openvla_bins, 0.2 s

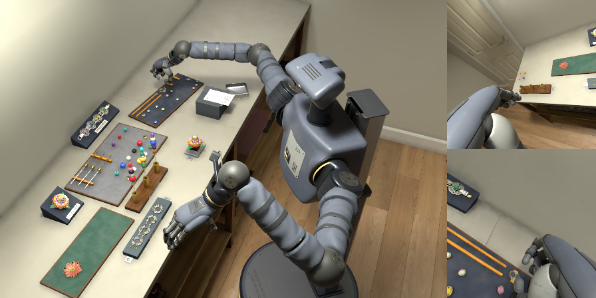R -267 -297 2222, -4 71 70, -85 -39 36, 14, tips 17 27 106, 17 67 108, 6 43 74, -10 40 66, -21 39 60. L -82 213 1288, -1 72 69, 96 -19 20, 96, tips 15 12 123, 21 -106 124, 4 -106 125, -13 -107 122, -28 -104 102. Base. Camera 1420, 1 -72 -69

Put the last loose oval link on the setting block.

124 127 158 128 128 128 37 128 128 128 128 128 128 128 128 128 128 128 128 128 128 128 128 128 128 128 128 128 255 128 128 128 128 128 128 128 128 128 128 128 128 128 128 128 128 128 128
